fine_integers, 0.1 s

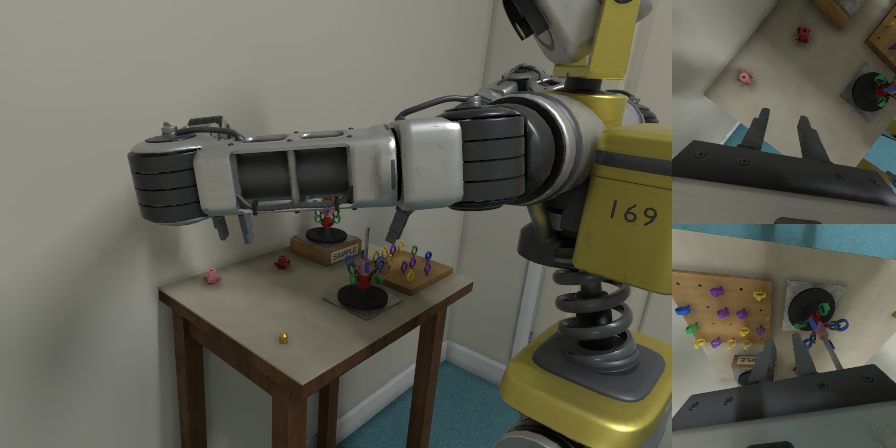R 379 -91 131, 26 12 -96, -38 93 1, 24. L 535 189 147, 19 -34 -92, -87 -50 1, 40. Base. Camera -187 648 454, 67 -67 -31, -70 -72 5
37945,-9056,13095,-5507,28105,937,2384,53475,18934,14690,25071,-14448,5047,4011,0,0,0

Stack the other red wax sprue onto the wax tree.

39936,-11265,12528,-40,29821,73,2384,56228,13242,13375,25110,-14046,5487,4011,-3,0,-2
